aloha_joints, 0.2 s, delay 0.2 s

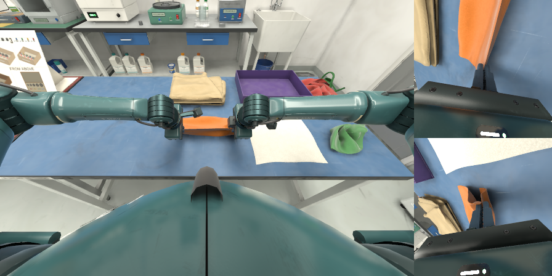R joints 86 39 -101 117 -128 72 -5, 478 -112 56, 48 6 -88, -88 -2 -48, 4. L joints 85 37 -100 116 -129 73 -3, 477 102 56, 48 -6 -87, -87 -1 -49, 3. Torso joints 345. Base. Head 0 52. Camera 105 0 467, 62 0 -78, 0 -100 0
[1.482, 0.653, -1.752, 2.032, -2.252, 1.274, -0.056, 0.02, 1.494, 0.678, -1.763, 2.035, -2.240, 1.259, -0.094, 0.03, 0.345, 0.000, 0.000, 0.000, -0.001, 0.900]

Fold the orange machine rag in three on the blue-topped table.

[1.400, 0.666, -1.819, 2.179, -2.500, 1.341, 0.115, 0.04, 1.419, 0.699, -1.839, 2.190, -2.495, 1.313, 0.090, 0.05, 0.346, 0.000, 0.000, 0.000, -0.004, 0.899]
